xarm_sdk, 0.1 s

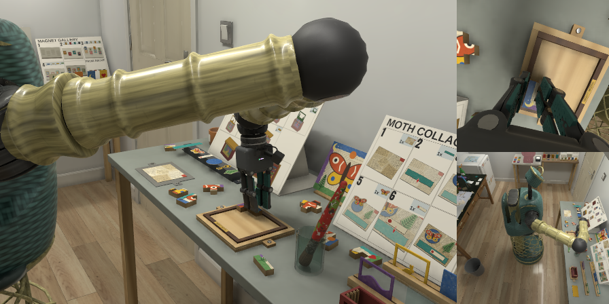R 635 -193 847, 1 -11 -99, -100 7 -2, 25. Camera -67 -1032 1355, 56 76 -33, 81 -59 1
arm.set_servo_cartesian([635.3, -192.5, 847.1, -178.9, -6.5, -93.9])
arm.set_gripper_position(189)

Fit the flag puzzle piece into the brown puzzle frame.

arm.set_servo_cartesian([628.8, -182.3, 861.9, -179.3, -2.8, -99.0])
arm.set_gripper_position(475)
